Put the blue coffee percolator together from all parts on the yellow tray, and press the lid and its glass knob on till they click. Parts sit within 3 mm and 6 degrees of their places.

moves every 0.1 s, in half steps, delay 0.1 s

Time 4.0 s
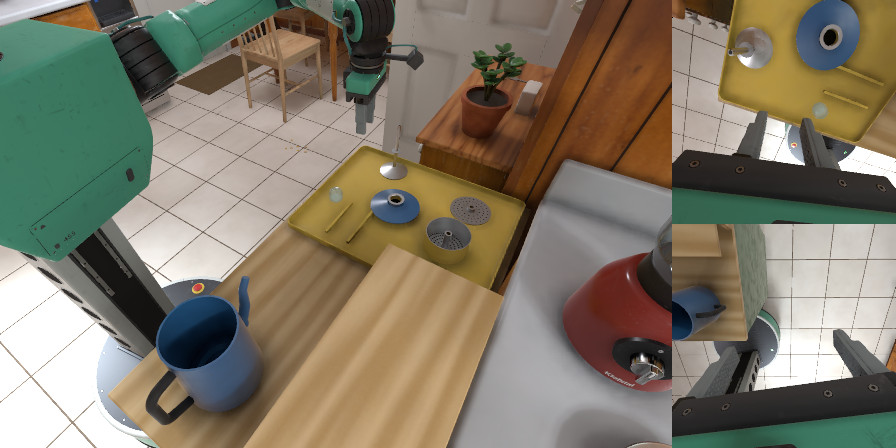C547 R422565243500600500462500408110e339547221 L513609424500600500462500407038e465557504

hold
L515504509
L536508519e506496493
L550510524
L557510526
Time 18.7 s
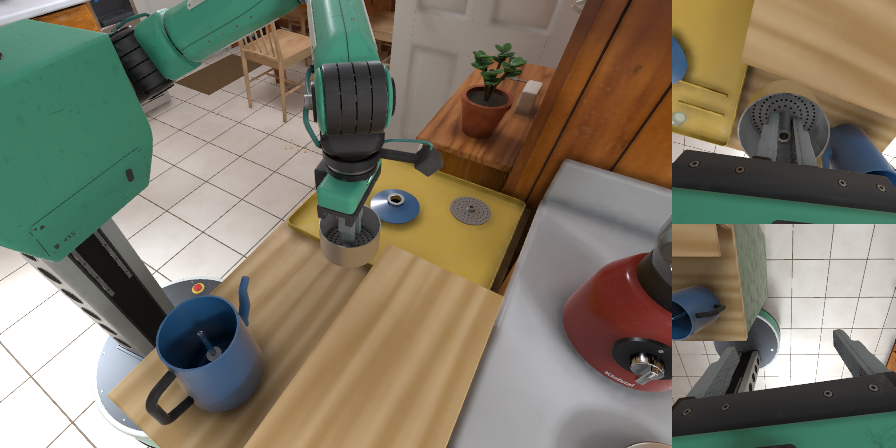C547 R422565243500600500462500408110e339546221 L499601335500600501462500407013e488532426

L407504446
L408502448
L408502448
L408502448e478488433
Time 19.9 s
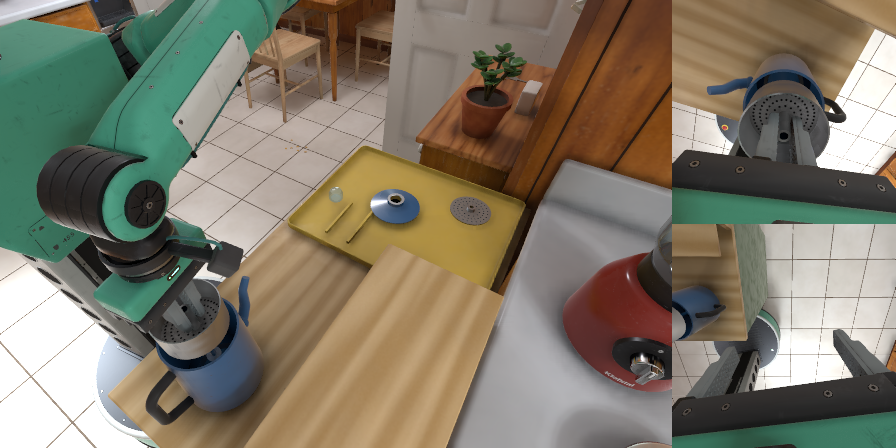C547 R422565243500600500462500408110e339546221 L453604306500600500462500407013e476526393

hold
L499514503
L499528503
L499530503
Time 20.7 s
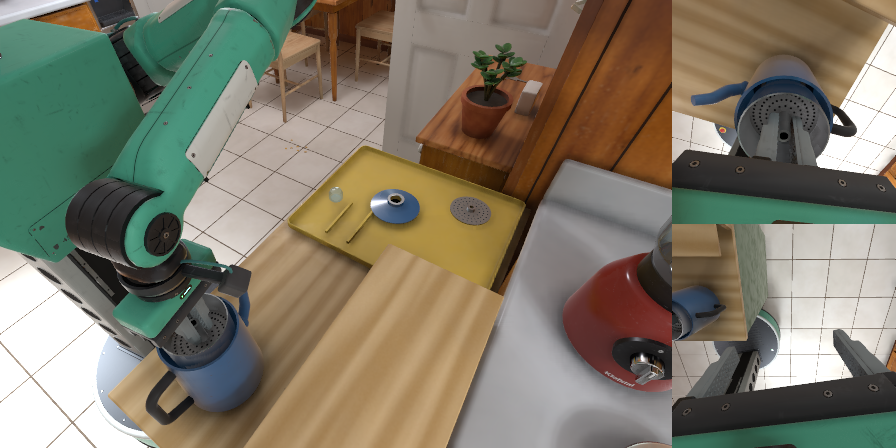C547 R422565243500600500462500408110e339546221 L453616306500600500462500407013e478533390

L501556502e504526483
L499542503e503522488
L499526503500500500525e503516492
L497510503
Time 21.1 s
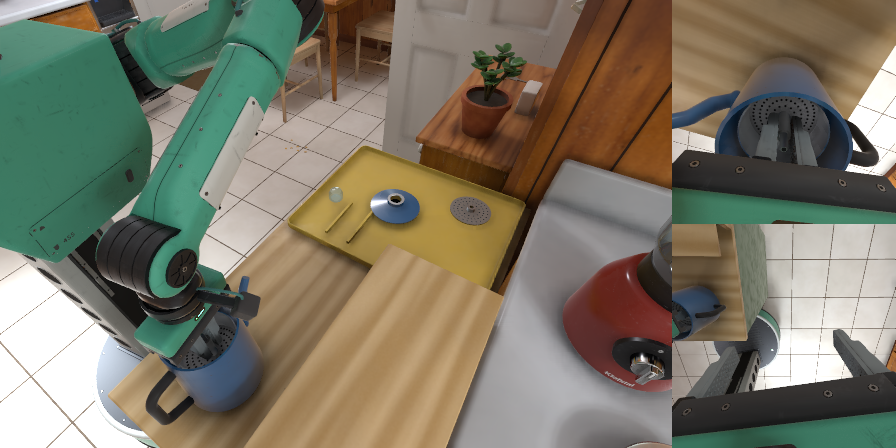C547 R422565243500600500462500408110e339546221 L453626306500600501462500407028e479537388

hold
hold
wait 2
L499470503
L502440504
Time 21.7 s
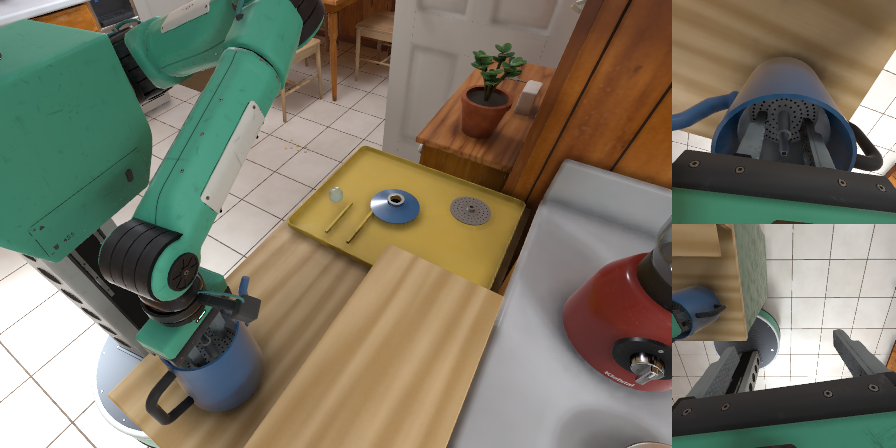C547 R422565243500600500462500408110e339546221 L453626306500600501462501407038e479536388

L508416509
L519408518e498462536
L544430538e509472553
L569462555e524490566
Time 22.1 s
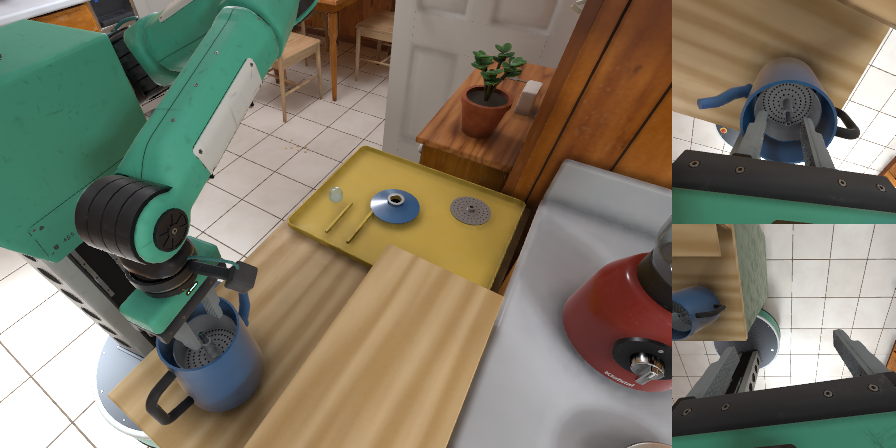C547 R422565243500600500462500408110e339546221 L456608308500600500462500407038e479528397

L584484564e529504572
L587496565e529510572
L585500566e526514571
L585500566499500498500e523514569
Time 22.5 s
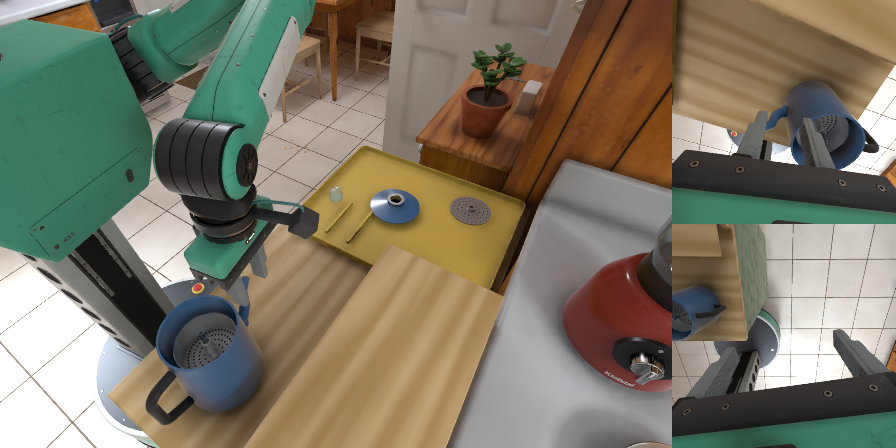C547 R422565243500600500462500408110e339546221 L475605322499600500462500407038e485529415

L585500566e520518567
L585498566e516518563
L586500568e513518560
L587500567e509516557
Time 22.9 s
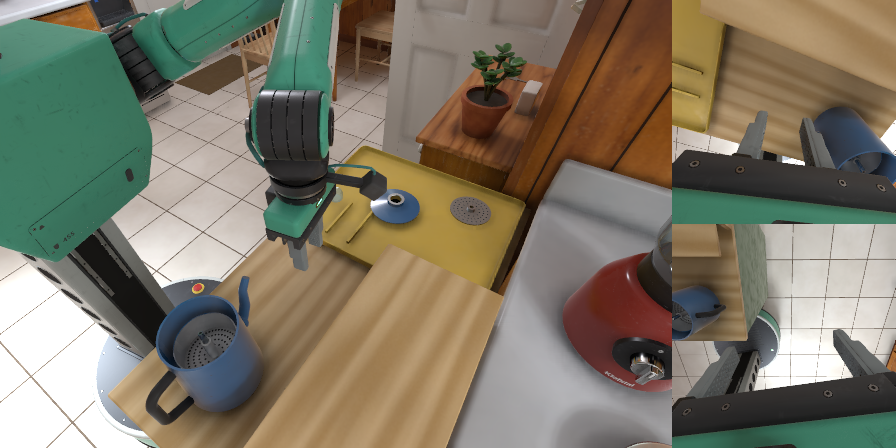C547 R422565243500600500462500408110e339547221 L494606337500600500462499407038e489533430

L585500566
L585498566
L585498566
L585500566e503516538
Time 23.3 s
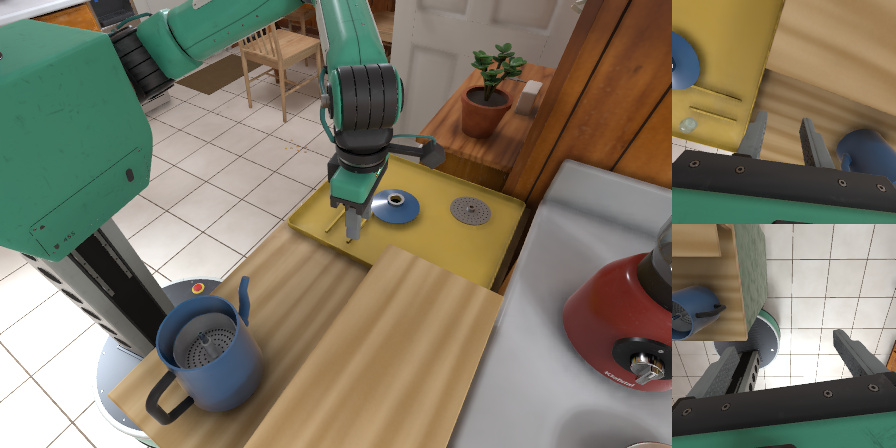C547 R422565243500600500462500408110e339547221 L513606352499600500462499407038e490537443

L585500566
L586498568
L585500566
L584500564
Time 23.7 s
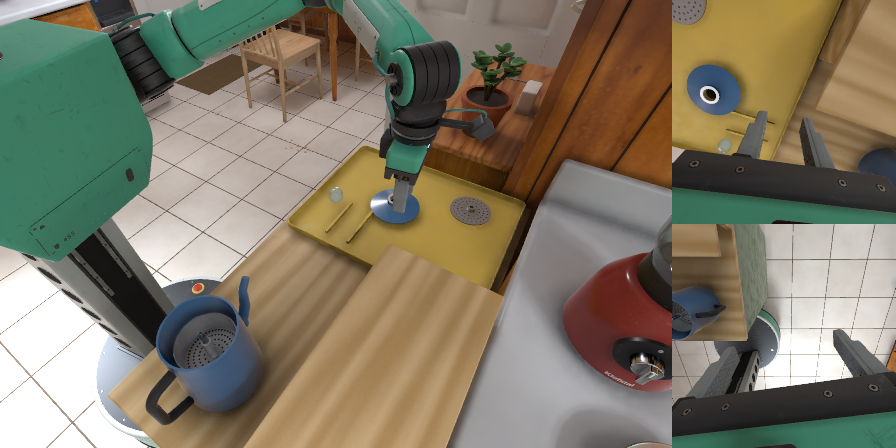C547 R422565243500600500462500408110e339547221 L532606366499600500462499407038e490541450

L585500566e504514509
L585500566
L584502564501500497500
L585508566
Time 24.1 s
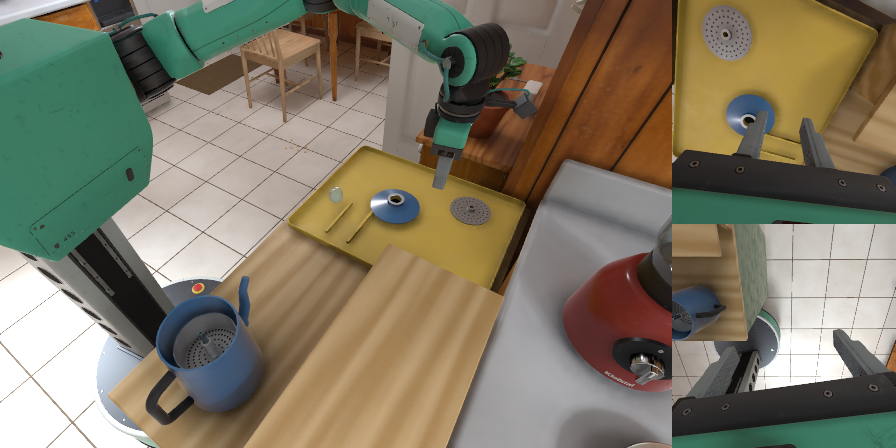C547 R422565243500600500462500408110e339546221 L548606379499600499462499407038e491544452

L581524563
L575542557
L562564548
L546580537
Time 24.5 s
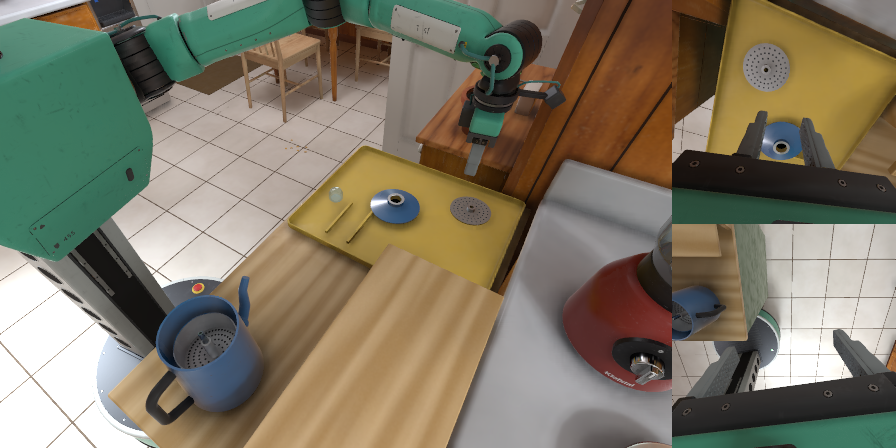C547 R422565243500600500462500408110e339546221 L566612393499600500462500408038e493551451

L529594522e512548477
L515596511
L504578505
L499554503
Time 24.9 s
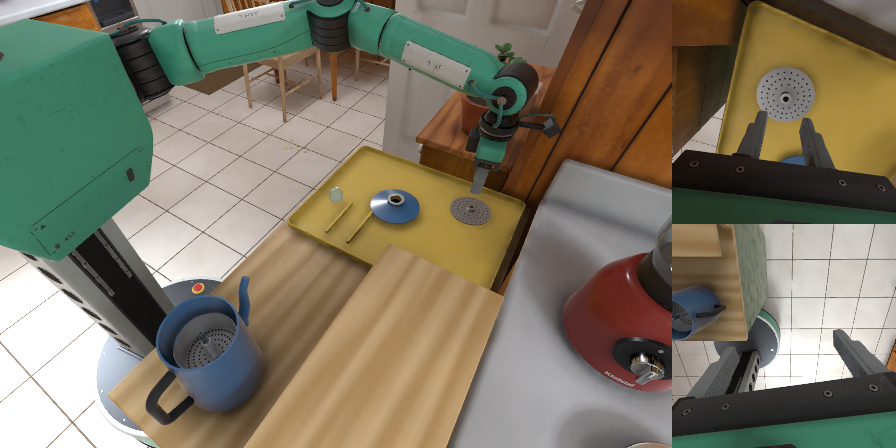C547 R422565243500600500462500408110e339547221 L574634399499600500462500408038e496563447

L496526502
L498506501
hold
hold
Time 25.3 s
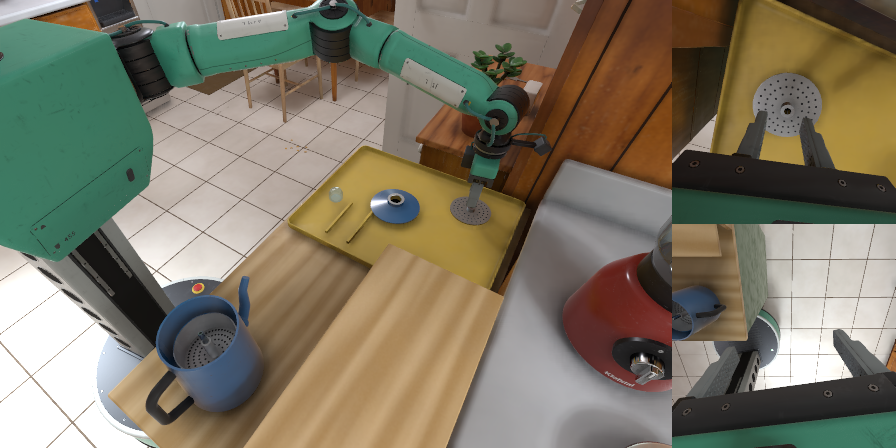C547 R422565243500600500462500408110e339547221 L574640399500600500462500408038e496565447

hold
hold
L496498502
L496498500
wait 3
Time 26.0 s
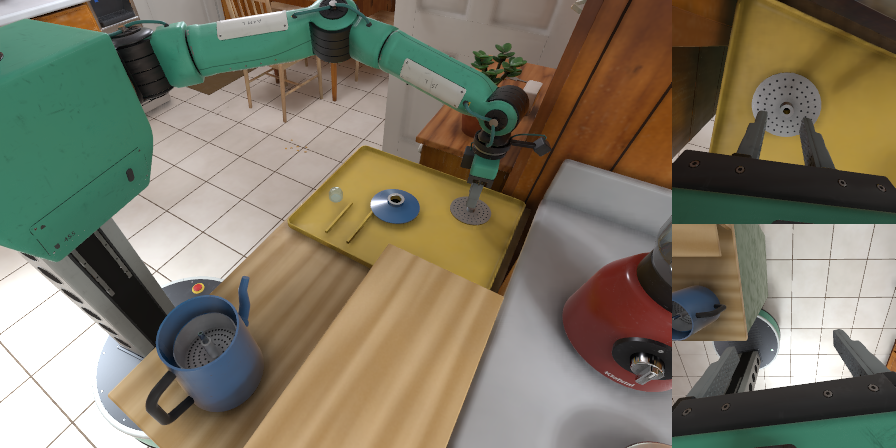C547 R422565243500600500462500408110e339547221 L574640399500600500462500407038e496565447

L502514499
L505530496
L505536496
L501528497
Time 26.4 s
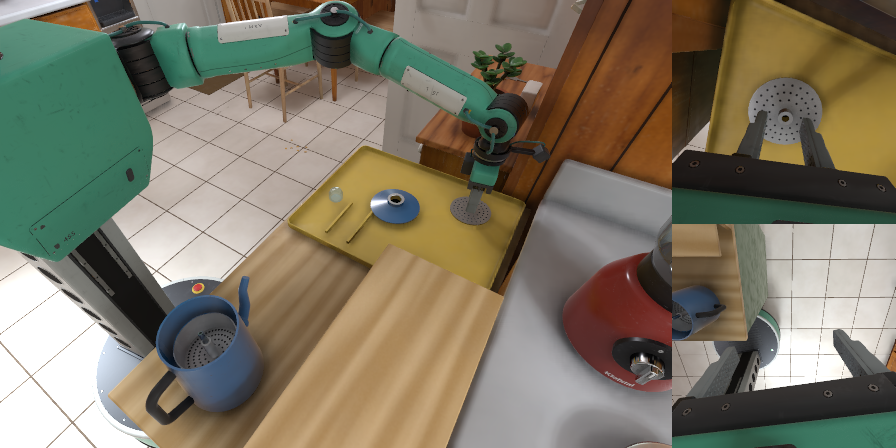C547 R422565243500600500462500408110e339547221 L575645398500600500462500407038e497569445

L498514501
hold
hold
L498500501500500500462
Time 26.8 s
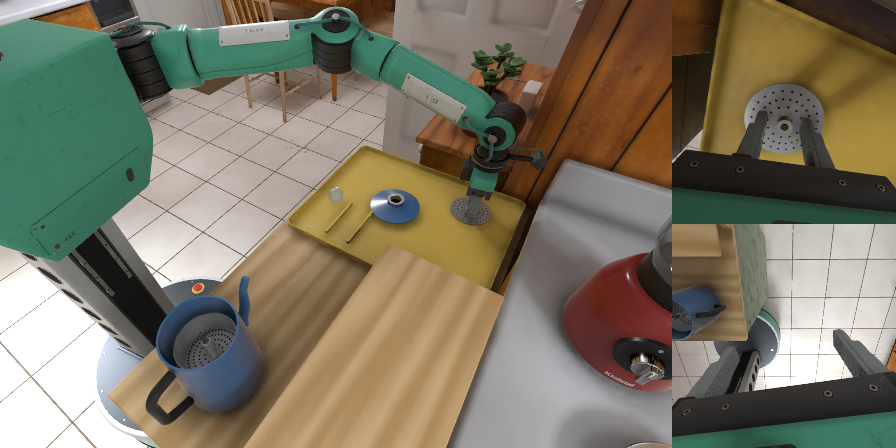C547 R422565243500600500462500408110e339547221 L575647398500600500462500408038e497570444

hold
hold
hold
hold
hold
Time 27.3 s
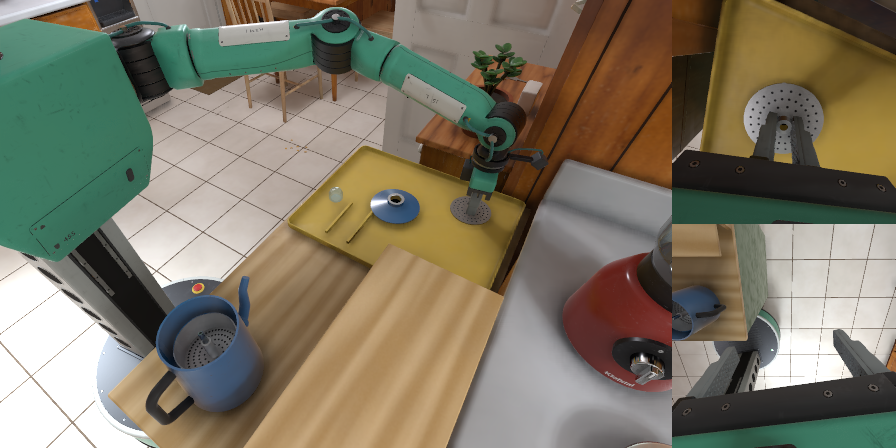C547 R422565243500600500462500408110e339547221 L575647398500600500462500407017e497570444

L496472502
L496442502
L499414503
L496400502
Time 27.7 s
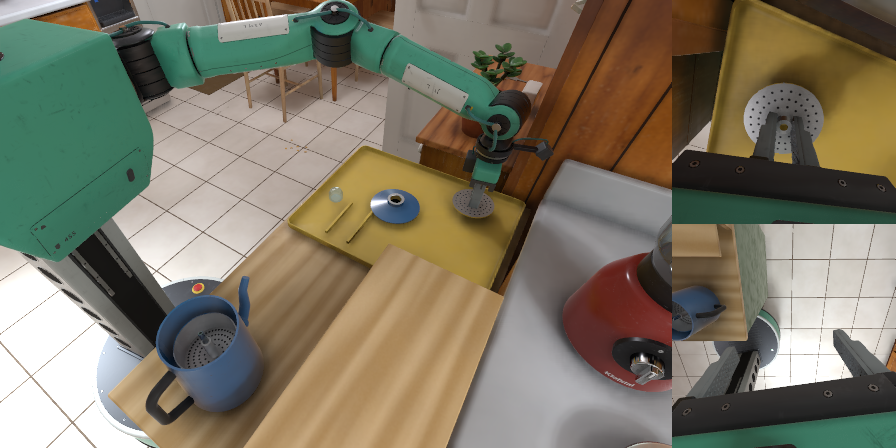C547 R422565243500600500462500408110e339547221 L575636398500600500462500408017e496565446

L493392499e493448494
L487396495
L471402482
L454414470
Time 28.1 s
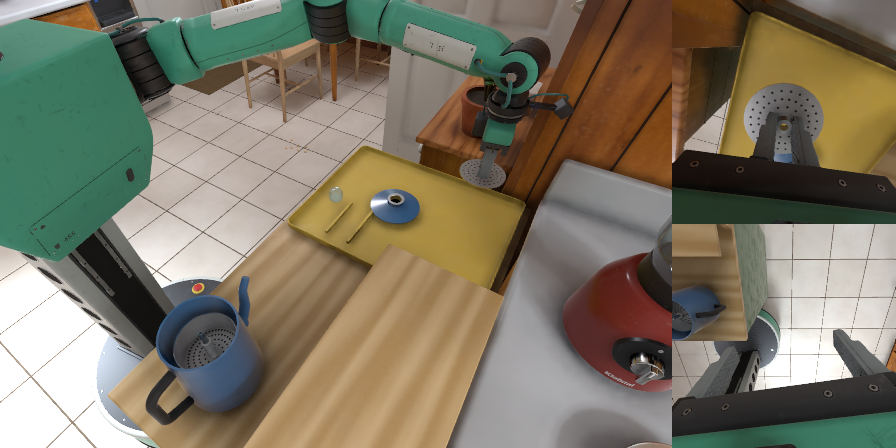C547 R422565243500600500462500408110e339547221 L572614395500600500462500407017e494553447

L439434459
L426456449
L416478442e490472507
L413494439e492478501
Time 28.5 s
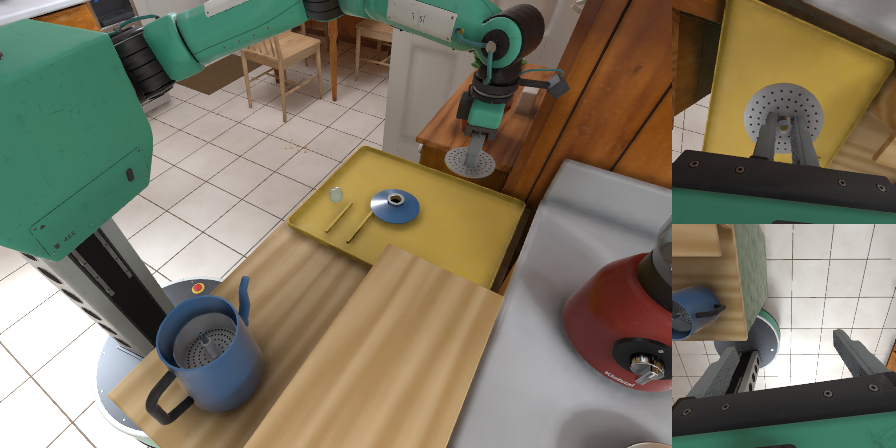C547 R422565243500600500462500408110e339547221 L557603384501600500462501407017e491544451

L413500439e494484496
L413502439e497488488
L413504439e499488483
L413504439e499488478
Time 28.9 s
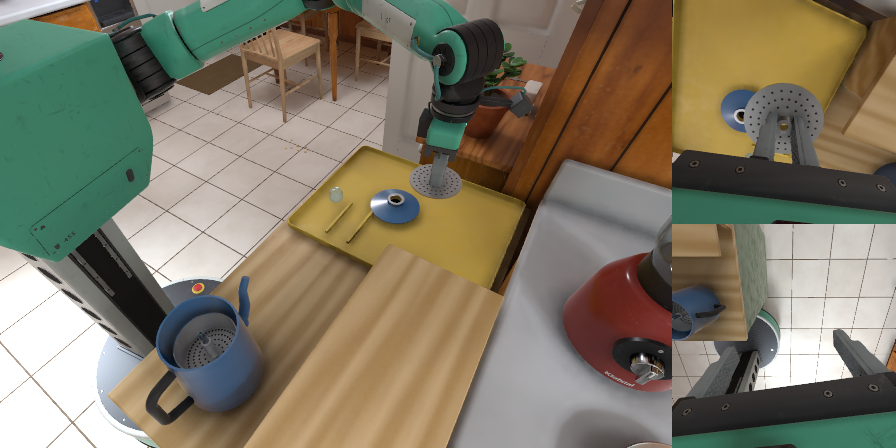C547 R422565243500600500462500408110e339547221 L540604372500600501462501407017e490541450

L413502439e499488472
L413502439e499488468
L413502439e499486463
L414502441e499486457
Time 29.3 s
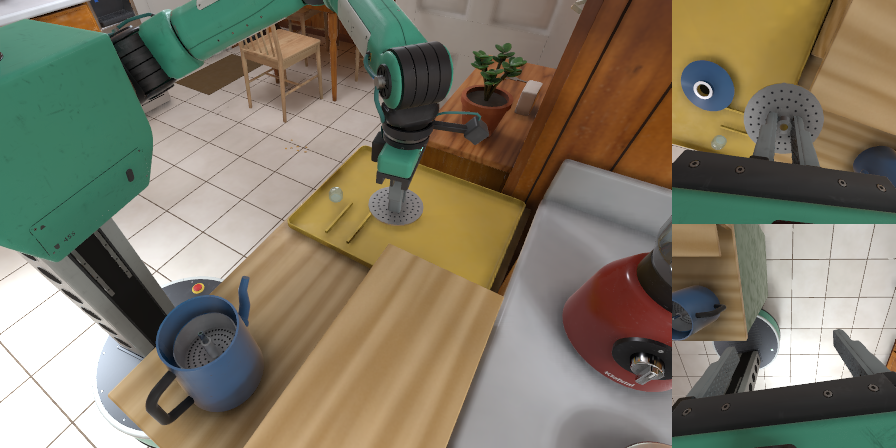C547 R422565243500600500462500408110e339546221 L519605355500600500462501407017e490537443

L414502441e498488455
L414502441e497490451
L414502441e494488446
L414502441e494490441
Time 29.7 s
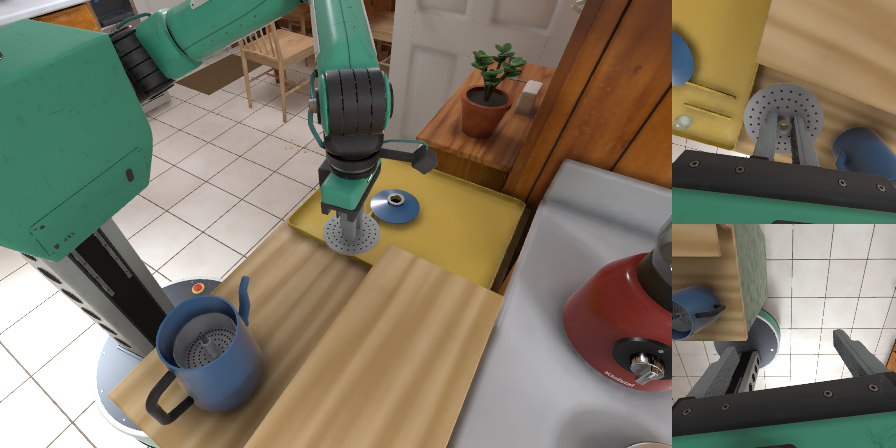C547 R422565243500600500462500408110e339547221 L501606341501600501462501407017e489533432

L412502442e493490438
L415504443498500501500e490490437
L414502441e486492432
L414500441e483492429
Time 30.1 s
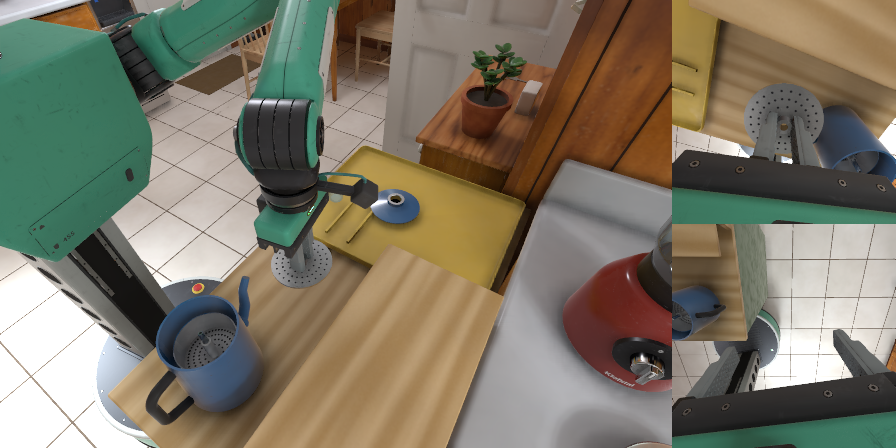C547 R422565243500600500462500408110e339546221 L484607329501600500462500407017e487531422

L412502442e479494426
L414502441e477496425
L416502442e474498424
L420502445e471498428
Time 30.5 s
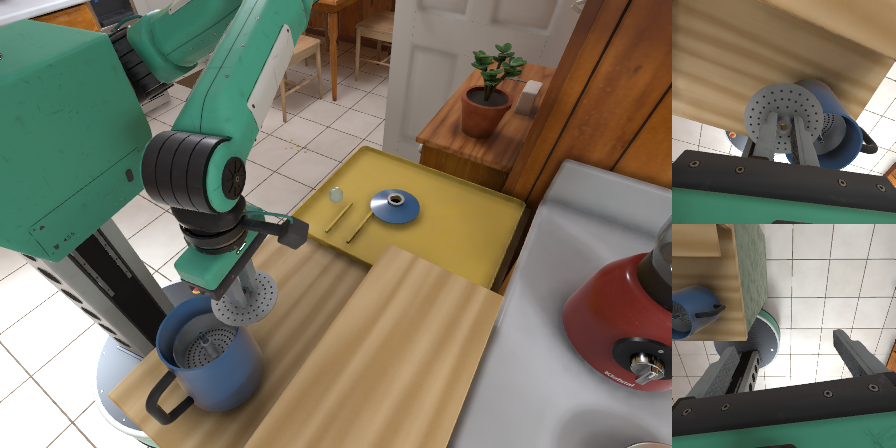C547 R422565243500600500462500408110e339547221 L466607315501600500462501407017e483529405

L434500457e475500441
L455500471e483504460
L478500490499500503500e491504480
L494498501e498502494
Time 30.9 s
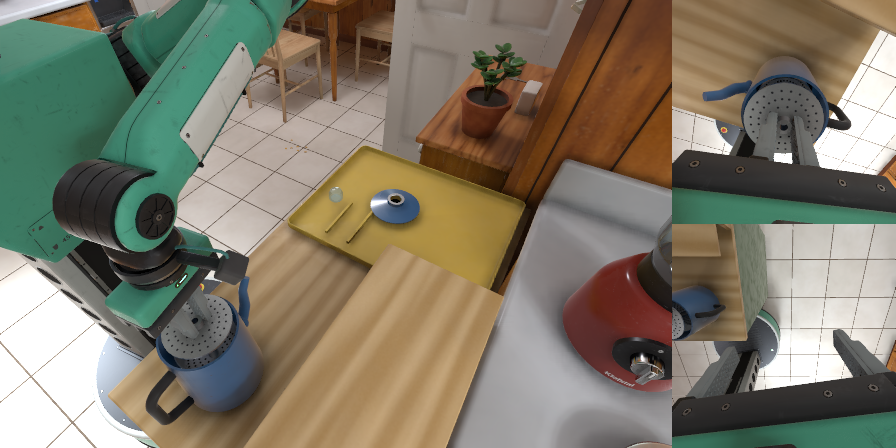C547 R422565243500600500462500408110e339546221 L453608306500600500462500407017e477528393

Le501504497
L499498503
L499502503
L499512503
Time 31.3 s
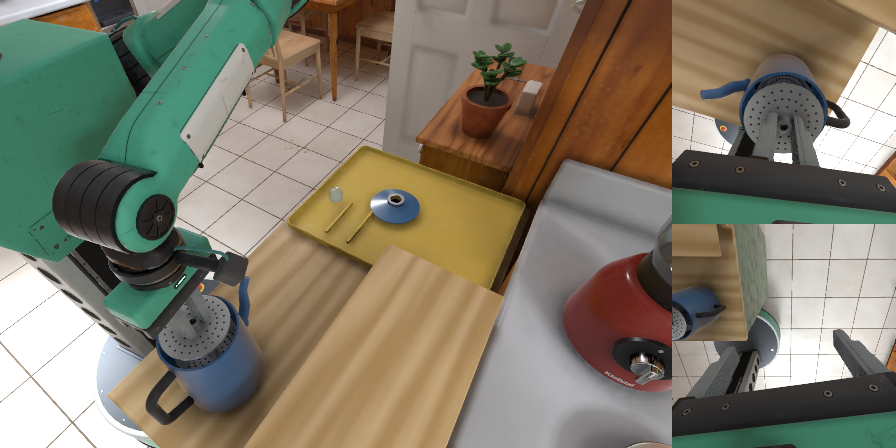C547 R422565243500600500462500408110e339546221 L453608305500600500462500407017e477528392

L499524503
L499526503
L499522503
L499522503
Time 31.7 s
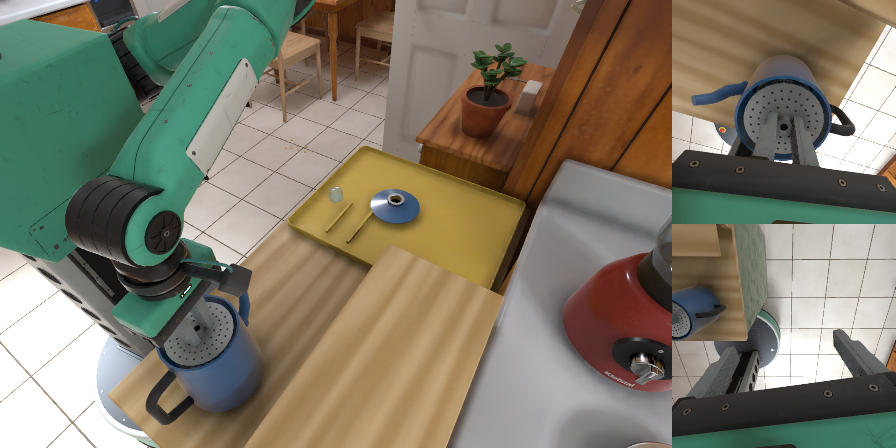C547 R422565243500600500462500408110e339546221 L453613305500600500462500407017e478530391

L499526503
L499522503
L499516503499500498521
L499508503
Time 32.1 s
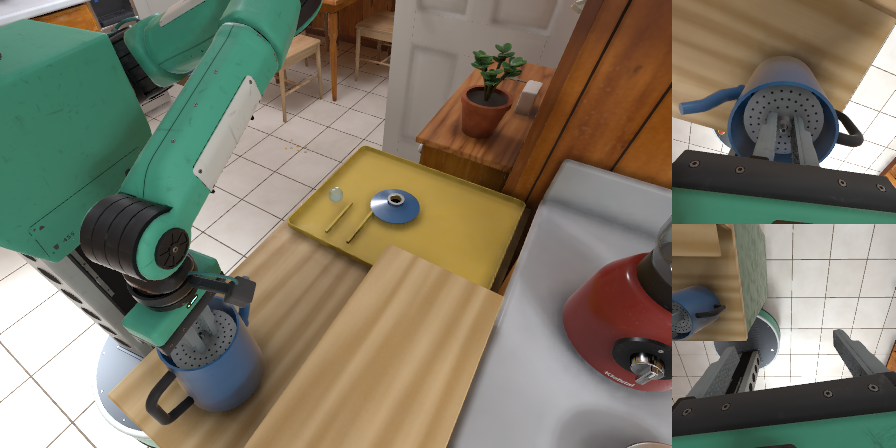C547 R422565243500600500462500408110e339546221 L453619305500600500462500407020e479533390

L499502503
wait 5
L500500504
hold
hold
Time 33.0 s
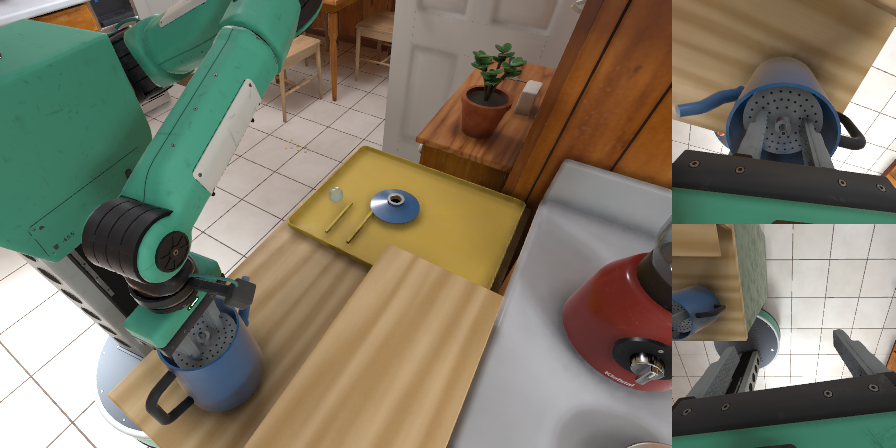C547 R422565243500600500462500408110e339546221 L453619306500600500462500407037e479534390

hold
L500474504
L504446509e496476515
L522436530e504470540
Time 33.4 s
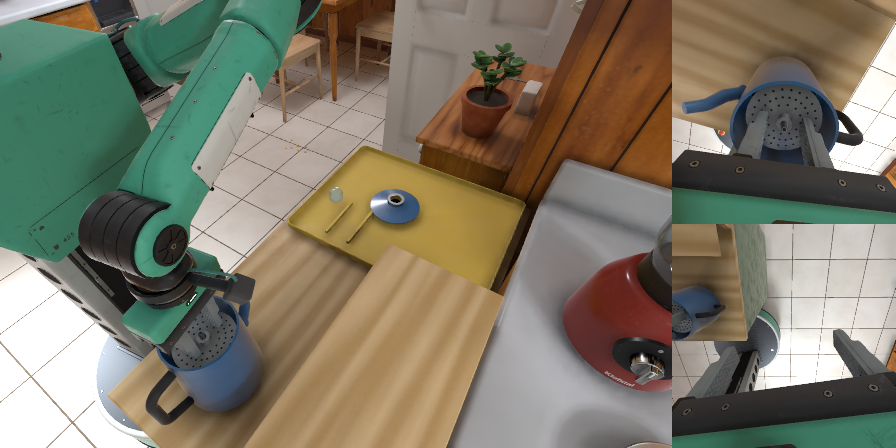C547 R422565243500600500462500408110e339546221 L454614306500600500462500407038e478531392

L541440554500500500522e514474564
L557464571e524488577
L566486578e529500583
L567498580e527508582
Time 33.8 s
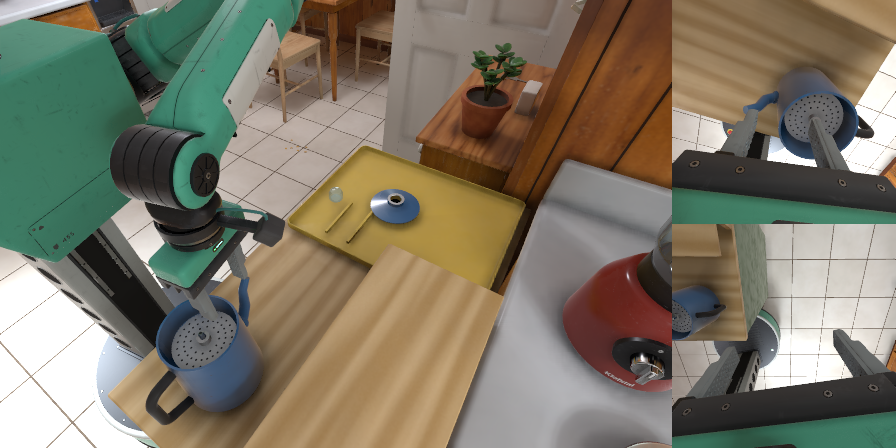C547 R422565243500600500462500408110e339546221 L463606318500600500462500407060e481527404

L565500581e523510584
L566500583e518510584
L566498583e517512584
L566500583e511514582
